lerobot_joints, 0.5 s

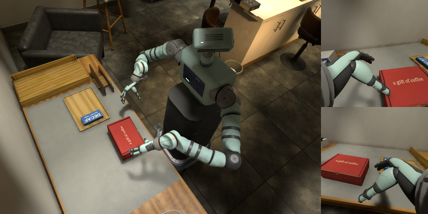R joints 21 48 -14 141 62 -89 108, 433 -154 143, 16 63 -76, 97 -24 0, 81, tips 13 -10 103, 18 89 104, 4 90 105. L joints 57 66 -45 114 67 -55 105, 560 139 177, 12 -67 -74, -99 -17 0, 81, tips 12 10 103, 18 -89 104, 3 -89 105. Torso joints 220. Base. Camera 820 570 1210, -39 -45 -81, -83 56 9
{"right_j1.pos": 20.6, "right_j2.pos": 47.7, "right_j3.pos": -13.7, "right_j4.pos": 140.7, "right_j5.pos": 62.2, "right_j6.pos": -89.2, "right_j7.pos": 108.4, "right_grip.pos": 100, "right_thumb_x.pos": 12.9, "right_thumb_y.pos": -10.3, "right_thumb_z.pos": 103.3, "right_index_x.pos": 18.1, "right_index_y.pos": 89.3, "right_index_z.pos": 104.2, "right_middle_x.pos": 3.6, "right_middle_y.pos": 90.0, "right_middle_z.pos": 105.0, "left_j1.pos": 57.0, "left_j2.pos": 65.6, "left_j3.pos": -45.5, "left_j4.pos": 114.0, "left_j5.pos": 67.2, "left_j6.pos": -55.3, "left_j7.pos": 105.0, "left_grip.pos": 100, "left_thumb_x.pos": 12.3, "left_thumb_y.pos": 10.2, "left_thumb_z.pos": 103.3, "left_index_x.pos": 17.7, "left_index_y.pos": -89.2, "left_index_z.pos": 104.1, "left_middle_x.pos": 3.3, "left_middle_y.pos": -89.5, "left_middle_z.pos": 105.2, "t1.pos": 220.0, "forward.pos": 0.0, "left.pos": 0.0, "turn_left.pos": 0.0}

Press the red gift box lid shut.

{"right_j1.pos": 20.6, "right_j2.pos": 47.7, "right_j3.pos": -13.7, "right_j4.pos": 140.6, "right_j5.pos": 62.2, "right_j6.pos": -89.2, "right_j7.pos": 108.5, "right_grip.pos": 99, "right_thumb_x.pos": 12.3, "right_thumb_y.pos": -11.0, "right_thumb_z.pos": 103.4, "right_index_x.pos": 18.2, "right_index_y.pos": 89.3, "right_index_z.pos": 104.3, "right_middle_x.pos": 3.5, "right_middle_y.pos": 90.3, "right_middle_z.pos": 105.1, "left_j1.pos": 56.6, "left_j2.pos": 68.1, "left_j3.pos": -44.6, "left_j4.pos": 115.5, "left_j5.pos": 68.4, "left_j6.pos": -55.7, "left_j7.pos": 105.8, "left_grip.pos": 99, "left_thumb_x.pos": 12.5, "left_thumb_y.pos": 10.2, "left_thumb_z.pos": 103.5, "left_index_x.pos": 17.7, "left_index_y.pos": -89.5, "left_index_z.pos": 104.6, "left_middle_x.pos": 3.7, "left_middle_y.pos": -89.4, "left_middle_z.pos": 104.9, "t1.pos": 220.0, "forward.pos": 0.0, "left.pos": 0.0, "turn_left.pos": 0.0}
